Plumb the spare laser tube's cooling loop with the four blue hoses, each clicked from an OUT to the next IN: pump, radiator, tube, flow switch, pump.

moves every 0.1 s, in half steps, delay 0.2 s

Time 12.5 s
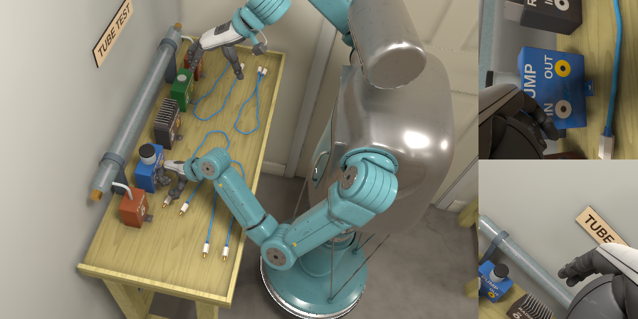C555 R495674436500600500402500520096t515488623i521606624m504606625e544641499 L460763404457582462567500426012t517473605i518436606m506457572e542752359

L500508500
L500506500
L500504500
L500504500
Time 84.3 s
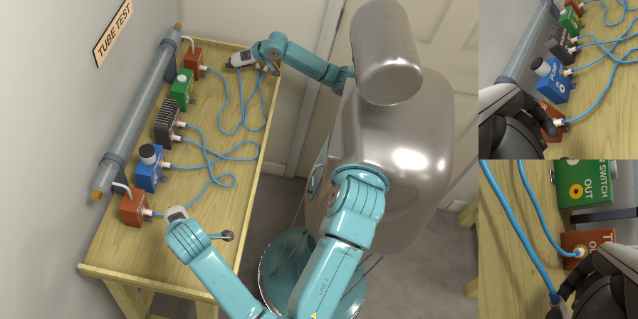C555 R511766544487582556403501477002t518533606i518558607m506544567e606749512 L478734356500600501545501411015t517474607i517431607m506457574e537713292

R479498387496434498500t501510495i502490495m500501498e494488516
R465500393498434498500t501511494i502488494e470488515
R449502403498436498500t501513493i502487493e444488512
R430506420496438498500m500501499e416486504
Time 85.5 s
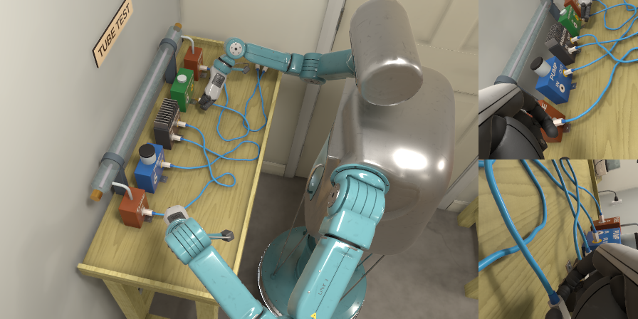C555 R480769498447585508485500401003t518534606i519558608m506545563e574739514 L478734356500600500545500411015t517474607i517431607m506457574e537713292

Rt501506497i501493497
hold
R500500502
hold
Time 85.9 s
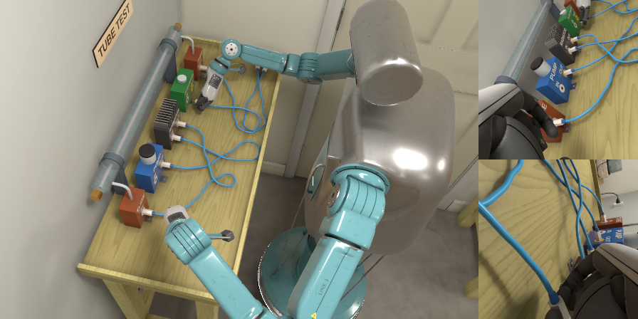C555 R478771498447585507487500401003t518534606i518558608m506545563e572738513 L478734356500600500545501411015t517474607i517431607m506457574e537713292

hold
hold
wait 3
R494500500500502502500
R490500500500506502500
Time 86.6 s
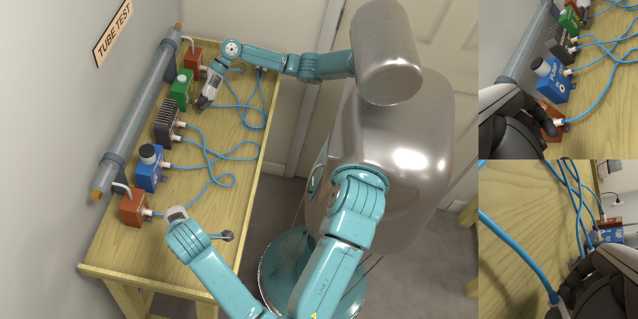C555 R478771498447585507487500401003t518533606i519558608m506545563e572738513 L478734356500600501545501411015t517474607i517431607m506457574e537713292

R486500500
R486500502
R486500502
R488498502
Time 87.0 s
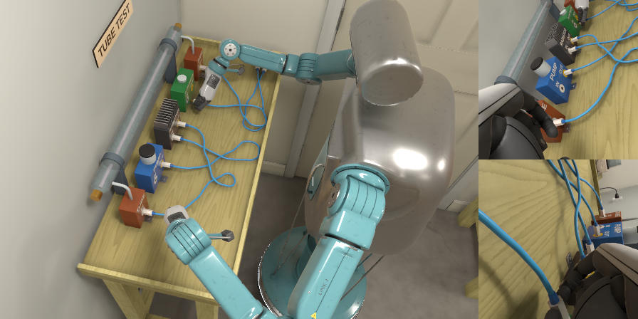C555 R475771498447584508485500401003t518533606i519558608m506545563e571738512 L478734356500600501545501411015t517474607i517431607m506457574e537713292

R488496502
R488496502
R486496502500498500500
R482496505500496500500t500507497i501492496
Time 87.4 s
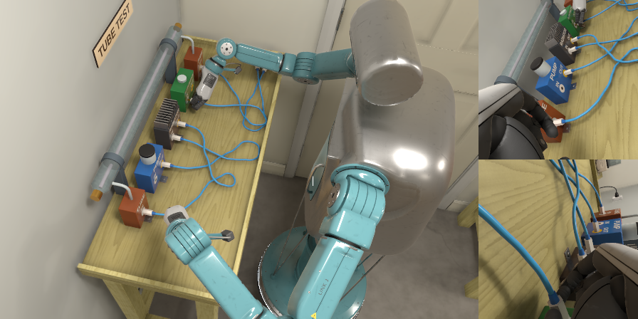C555 R473770499447584508485500401003t519533606i519558608m506545563e569737512 L478734356500600500545501411015t517474607i517431607m506457574e537713292

R482498507500494500500i501493496
R480496507500492502500t499508496i501492495
R480496505500492502500t499510495i502490494
R482494505500494502500t499511495i502489494
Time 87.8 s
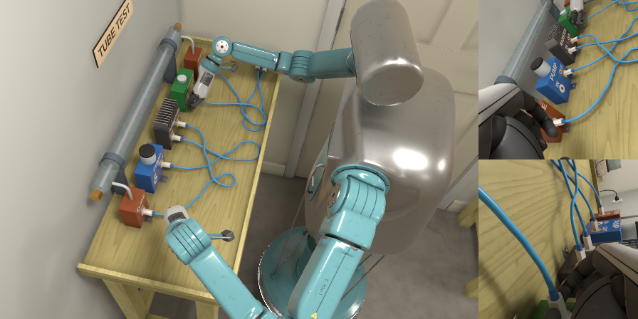C555 R470770500447584506488500401003t519534606i518558608m506545563e565734511 L478734356500600501545501411015t517474607i517431607m506457574e537713292

R488494504500496500500t499512494i502487493
Rt499514493i503486492
Ri501485491
hold
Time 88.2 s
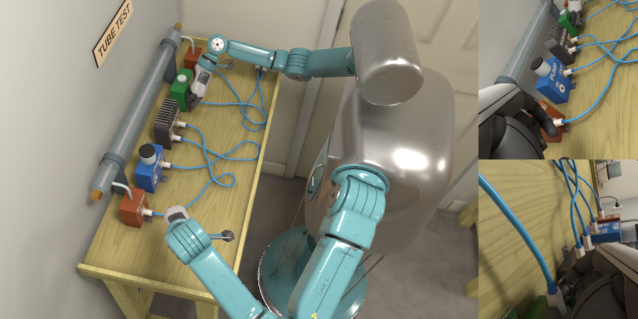C555 R468770500446584504492500400002t521534606i524557608m506545563e561732510 L478734356500600501545501411015t517474607i517431607m506457574e537713292

hold
R496496502
R498498502
R500498500
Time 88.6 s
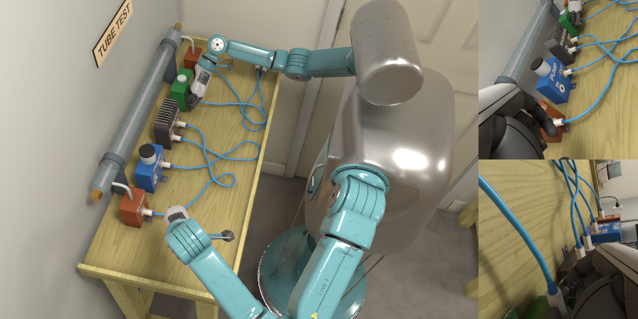C555 R468770500447584504492500400002t520534606i520558608m506545563e561732510 L478734356500600501545501411015t517474607i517431607m506457574e537713292

R502500500
R504500500
hold
hold
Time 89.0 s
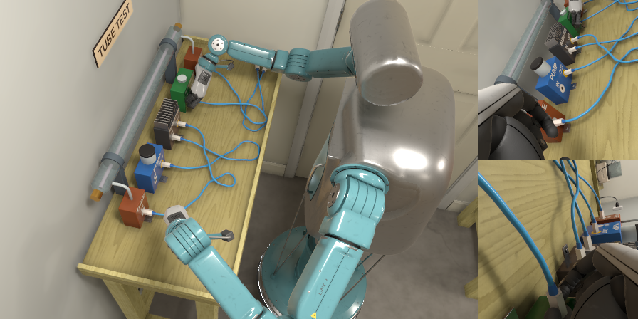C555 R468770500446584504492500400002t519534606i519558608m506545563e562732510 L478734356500600500545501411015t517474607i517431607m506457574e537713292

Rt500511495i501488493
Rt500504498i500496498
Rt501499500i501500500
Rt501499500i501501500
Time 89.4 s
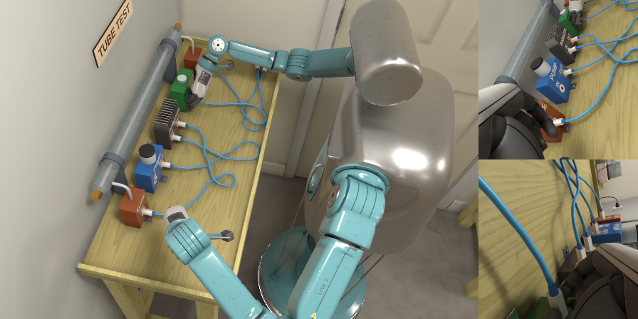C555 R469770500446584504492500400002t518534606i518558609m506545563e562732510 L478734356500600501545501411015t517474607i517431607m506457574e537713292

R500500500t500498500i500502500
Rt500497500i500502499
Rt500495501i500507499m500499502
Rt498491500i499509499m500499505
Rt498492499i499507499m500500506
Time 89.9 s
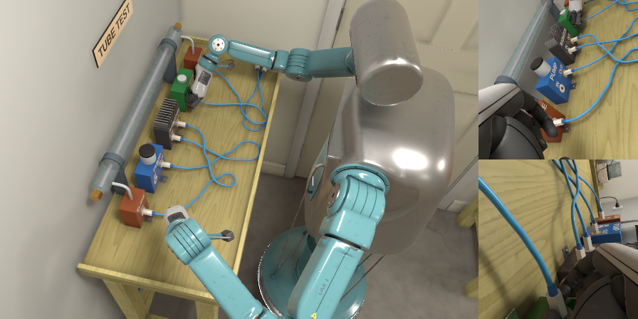C555 R469770500446584504492500400006t519532607i519561609m506545563e562732510 L478734356500600501545501411015t517474607i517431607m506457574e537713292

Rt497492499m500500506
Ri499500500m500500506
R498500502t497497500m500499505
R496500502t497499499m500499504
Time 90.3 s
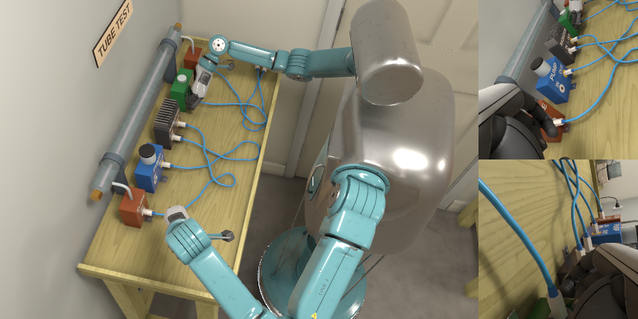C555 R469770500446584504492500400019t518523606i518569607m506545569e562733510 L478734356500600501545501411015t517474607i517431607m506457574e537713292

R496496502t497501499
R498492502
R504484504500500502500t498502500
R514474506500504502500
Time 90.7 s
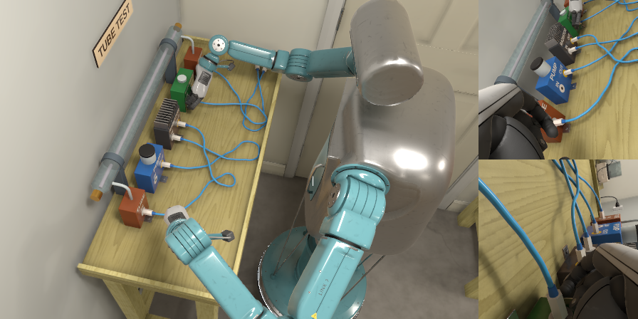C555 R469770500446584504492500400020t517521605i517568608m506543574e562733510 L478734356500600501545501411015t517474607i517431607m506457574e537713292

R537466517500516500500t498502500
R561462530500526500500t500502501
R579466548500534502500t501502501
R588474561500538502500t502502501
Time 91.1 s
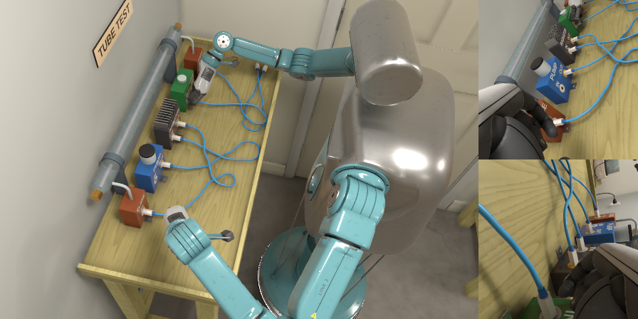C555 R473765502446584507486500401017t516523605i517568608m506543574e567734514 L478734356500600501545501411015t517474607i517431607m506457574e537713292

R588486573500540502500
R584494582500538502500e603506525
R583498588500536500500e597500519
R583500590500536500500e594494515
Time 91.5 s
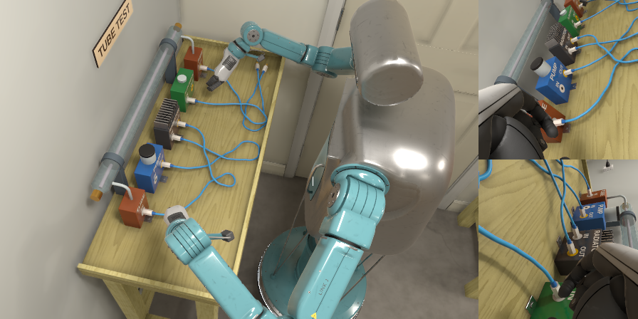C555 R491759515449583522460500408015t517526606i517568608m506543574e590738522 L478734356500600501545501411015t517474607i517431607m506457574e537714292

R583502590502538500500e592490509
R583502588502538502500e586492499
R578506582502538502500
R570514574502538500500
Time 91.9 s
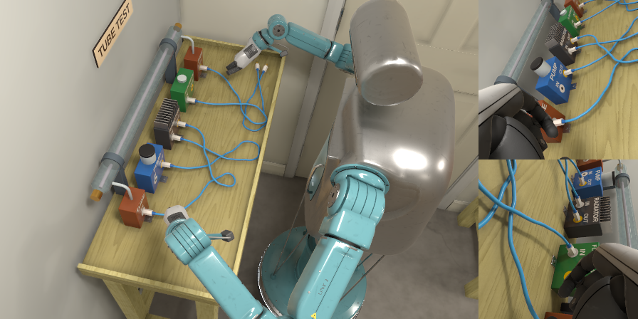C555 R509759534456582536437500423015t517526606i517568608m506543574e610737526 L478734356500600501545501411015t517474607i517431607m506457574e537714292

R560526560502536500500
R547532545502534500500
R531526529502526500500
R516518516502516500500
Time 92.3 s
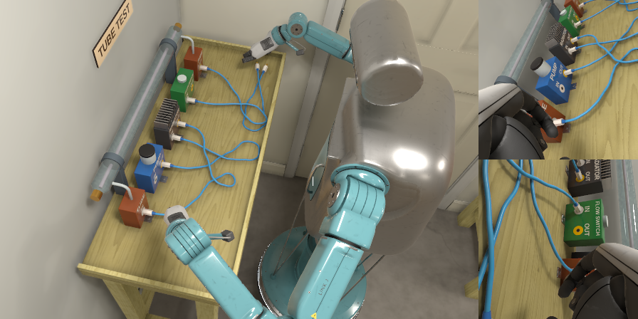C555 R525762550466582547418499443015t517526606i517568608m506543574e625737522 L478734356500600501545501411015t517474607i517431607m506457574e537714292

R506510506
R502504502500502498500
hold
R500500500500500500500
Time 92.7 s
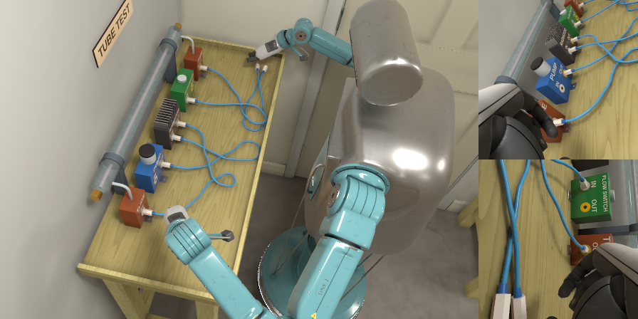C555 R529766555473581552411499454015t517526606i517568608m506543574e628740518 L478734356500600501545501411015t517474607i517431607m506457574e537713292

hold
R500502500t500498500i500501500
R498512502
R496526502500502500500
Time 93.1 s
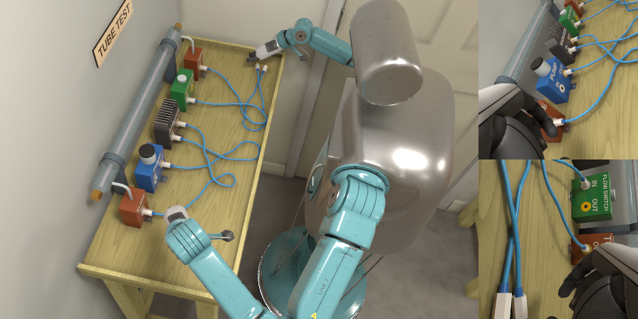C555 R530766555473581552411500454015t517526606i517568608m506543574e628740519 L478734356500600501545501411015t517474607i517431607m506457574e537713292

R496538504500504500500
R496544506
R498538506
R500526502t500503500i500497500e494512488
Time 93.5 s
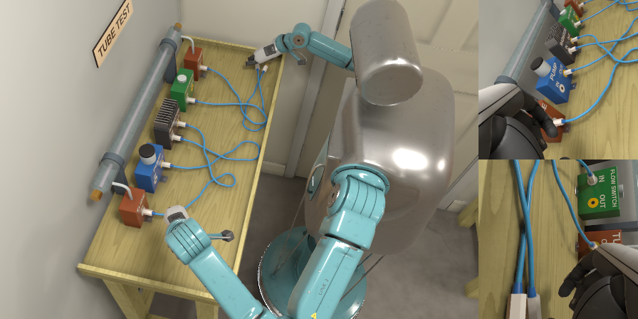C555 R529772556474581552410500456017t517524606i517569608m506543574e627741517 L478734356500600501545501411015t517474607i517431607m506457574e537713292

R500516500t500505500i500495500e496510490
R500510500i501495500
R498506500i501495500
R500504500t501502500i501495500
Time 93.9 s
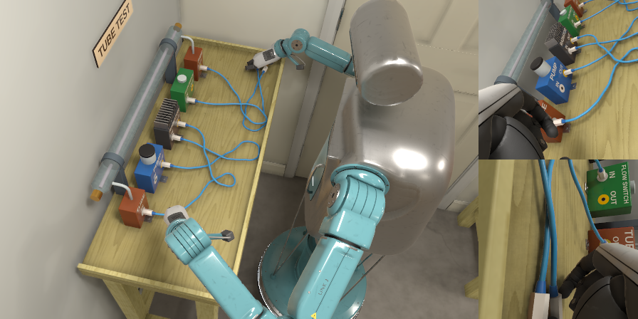C555 R529777556474581552410500456013t517527607i517566608m506543574e626743515 L478734356500600501545501411015t517474607i517431607m506457574e537714292

R500504500t501502500i500495500
Rt501503500i500495500
Rt500501499i500498499
Rt501506496i502493496m500500497
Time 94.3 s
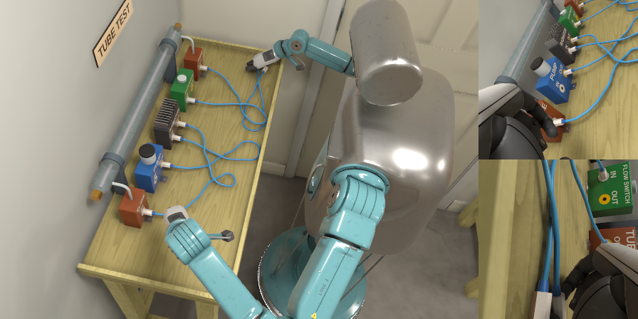C555 R528778556474581552410500456008t517529607i518561608m506543574e626743515 L478734356500600501545501411015t517474607i517431607m506457574e537714292

Rt501512494i502489493
Rt502513494i503488493m500500497
Rt501509497i501492497m500500497
Rt500504499i500495500m500500497
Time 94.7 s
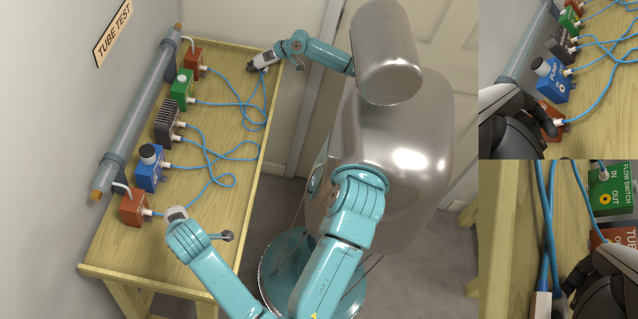C555 R529778556474581552410500456003t517533605i519558606m506543572e626743515 L478734356500600501545501411015t517474607i517431607m506457574e537714292

Rt500505498i499495499m500500497
Rm500500497
Rt501506497i502493497m500500497
R500500500t501508496i502491496m500500497
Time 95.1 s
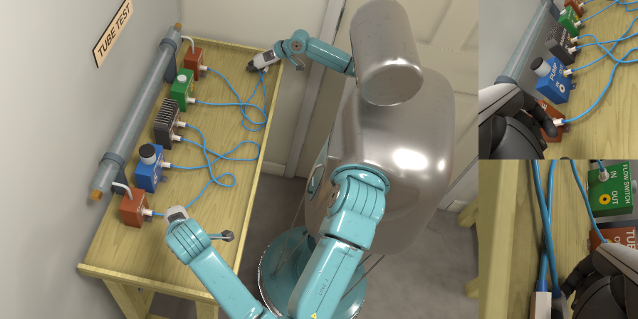C555 R529778556474581552410500456002t518533606i518558607m506543568e626743515 L478734356500600501545501411015t517474607i517431607m506457574e537714292

R500492500t501509495i502490495m500500497
R498482498500498500500t501511494i501488494
R492462494500488500500t500506496i500492496m500501498
R486448484500476500500t500504498i500495498
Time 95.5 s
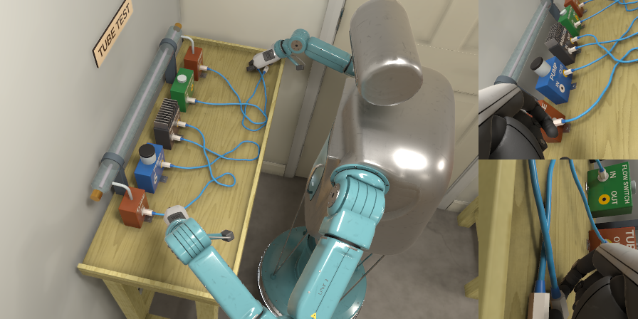C555 R529777556474581552410500456002t518534606i520558607m506543564e626743515 L478734356500600501545501411015t517474607i517431607m506457574e537714292

R473442469498464498500m500501499
R458448449498456498500m500501499
R442466428498452498500t500505497i501494497e451482529
R431484410498450498500t500504497e434498516
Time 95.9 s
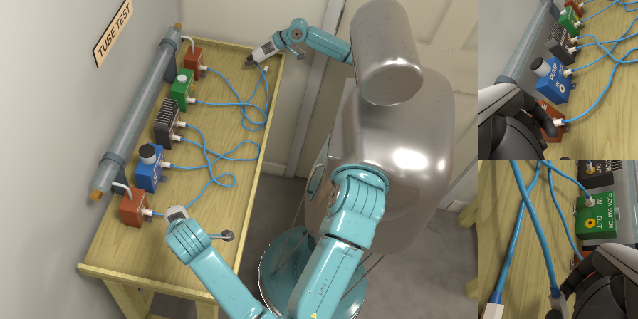C555 R524766551465582546421500439003t518533606i518558608m506545563e625738522 L478734356500600500545501411015t517474607i517431607m506457574e537714292

R423494400498450498500t500506496i501493496
R417500400498452498500t501507496i502492496
R409502409498450500500t501509495i502490495
R406506421498448500500t501510494i502489494
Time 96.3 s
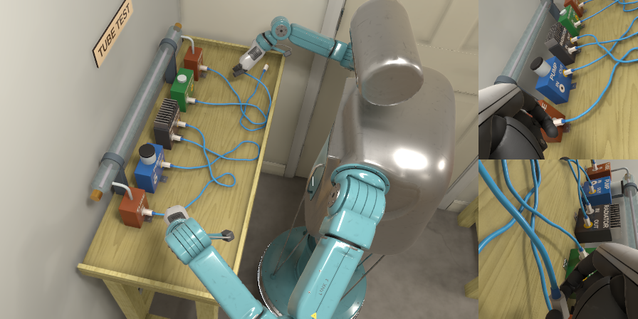C555 R508763531452583530448501414003t517534606i518558607m506545562e612736526 L478734356500600500545500411015t517474607i517431607m506457574e537713292

R410514439498450498500t501511493i502488493
R421524456498454498500t502512493i503487493
R437526476500466498500t502514493i503485493
R454524491500478500500
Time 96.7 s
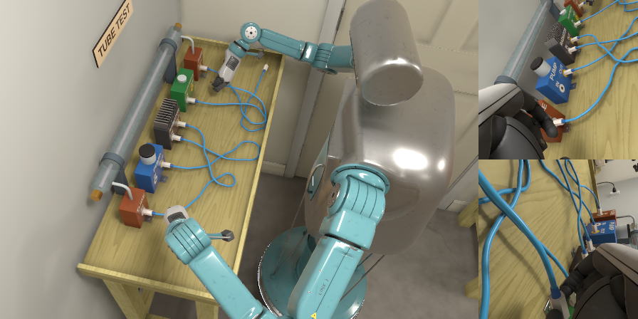C555 R489766515446584510483500401003t517534606i519558607m506545562e587736523 L478734356500600500545500411015t517474607i517431607m506457574e537713292

R472516499500490500500
R484508500t501512494i503488493
Rt500511494i502489493
R500502500500500500500t500506496i501493496
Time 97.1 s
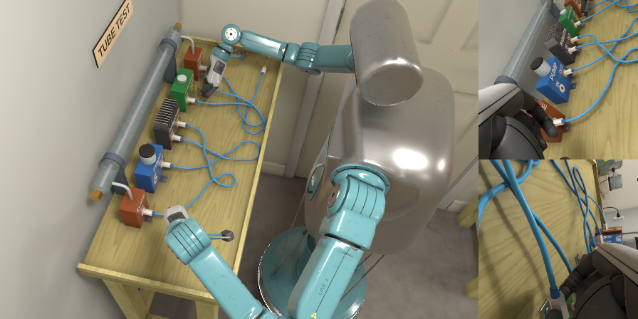C555 R480770512446584501497500400003t518534606i518557608m506545562e571732519 L478734356500600500545500411015t517474607i517431607m506457574e537713292

Rt500506497
hold
R498500502500502500500
R492500504500508504500
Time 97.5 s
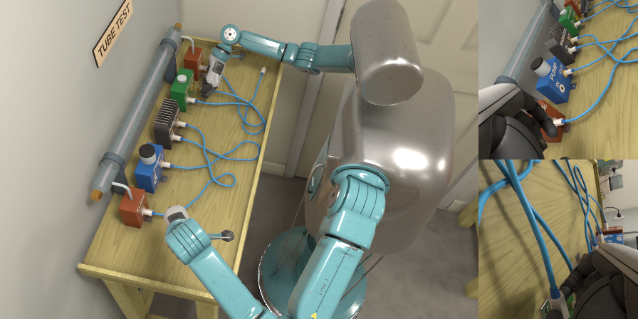C555 R480770512446584501498500400003t517534606i518558608m506545562e570732518 L478734356500600500545501411015t517474607i517431607m506457574e537713292

R484500504500514508500
R484502502
R484500502
R486500502
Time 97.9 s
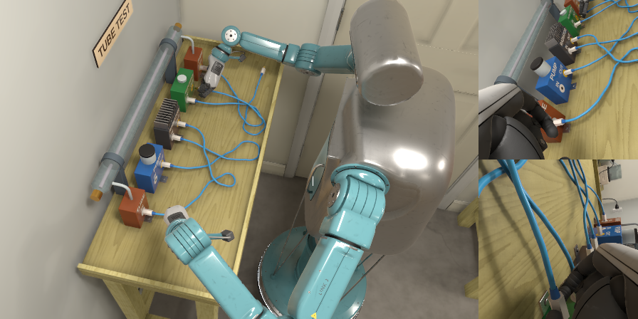C555 R477770513443582505491500400003t517533607i518558608m506545562e571733518 L478734356500600501545501411015t517474607i517431607m506457574e537713292

R488500502
R488498502
R488498502
R484498502
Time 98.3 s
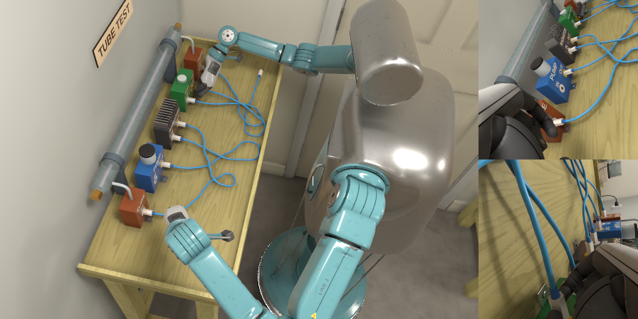C555 R475771514443582505491500400003t517533607i518558608m506545562e569732517 L478734356500600501545501411015t517474607i517431607m506457574e537713292

R484498504500498500500
Rt500507496
Rt500508496i502491496
Rt500510495i502489494
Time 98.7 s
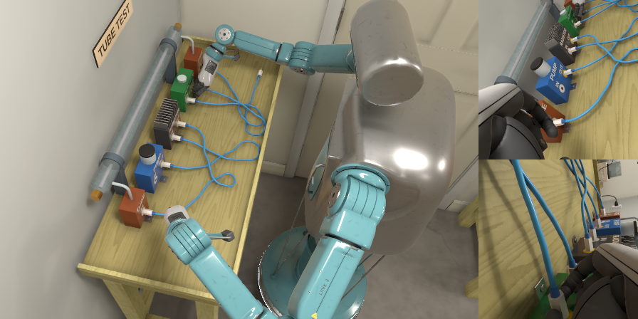C555 R472770514443582504492500400003t518533606i518558608m506545562e565730516 L478734356500600501545501411015t517474607i517431607m506457574e537713292

Rt500511494i503488493
Rt500508496i502491495
R498500500t500502499i500497499
R502502498t499499500i495501500
